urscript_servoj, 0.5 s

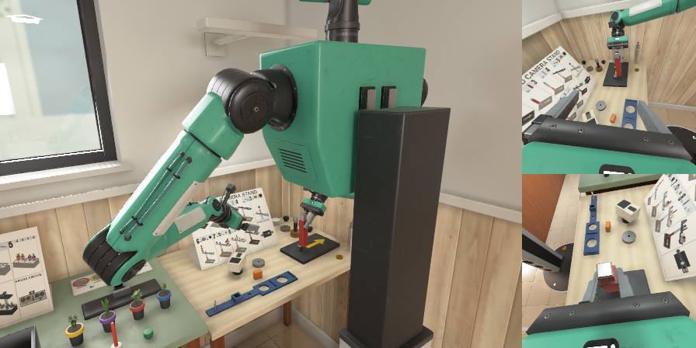R joints 17 24 -9 64 70 -90 74, 535 -291 164, -10 70 -71, 99 15 0, 28. L joints 14 42 -53 111 66 -27 125, 459 46 304, 33 -82 -46, -93 -20 -31, 110. Torso joints 945. Base. Camera -489 548 766, 82 -50 -26, -52 -85 -3
servoj([0.2914, 0.4156, -0.1548, 1.1162, 1.2132, -1.5762, 1.2979]) # right
rq_move(190) # right
servoj([0.2425, 0.7264, -0.9214, 1.9435, 1.1494, -0.4717, 2.1845]) # left
rq_move(0) # left
set_torso([0.945])
set_base([0.000, 0.000, 0.0000])

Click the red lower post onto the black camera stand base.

servoj([0.3137, 0.4119, -0.1484, 1.0909, 1.2171, -1.5740, 1.2960]) # right
rq_move(213) # right
servoj([0.2429, 0.7262, -0.9215, 1.9424, 1.1498, -0.4717, 2.1841]) # left
